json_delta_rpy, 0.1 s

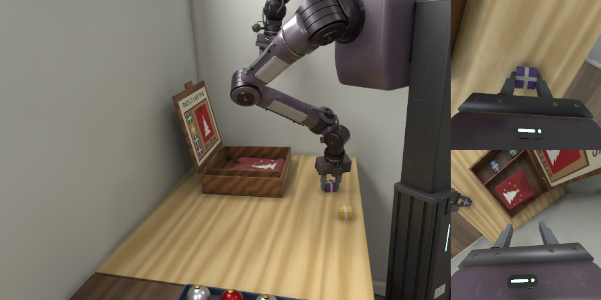R 574 42 421, 12 13 -98, 95 26 15, 56. L 250 13 19, 25 -11 -96, -41 -91 0, 40. Base. Camera -635 876 604, 84 -43 -33, -48 -88 -8

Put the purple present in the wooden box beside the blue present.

{"left": {"position": {"x": -0.1, "y": 0.2, "z": 2.7}, "grip": 0.34}}
